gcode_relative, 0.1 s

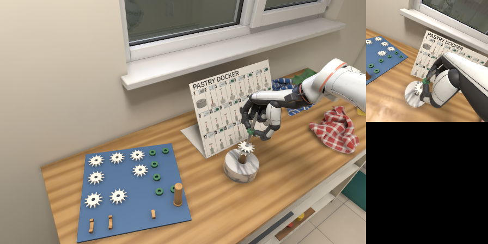R 630 -233 193, -6 23 -97, 99 14 -3, 9, tips 24 45 154, 25 86 157, 9 64 89, -15 61 79, -31 59 72. Base. Camera 165 193 725, 71 -28 -65, -33 -94 4

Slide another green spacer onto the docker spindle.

G91 G1 X0.6 Y-0.3 Z-14.8 A0.1 B-0.2 C0.2 S0.0
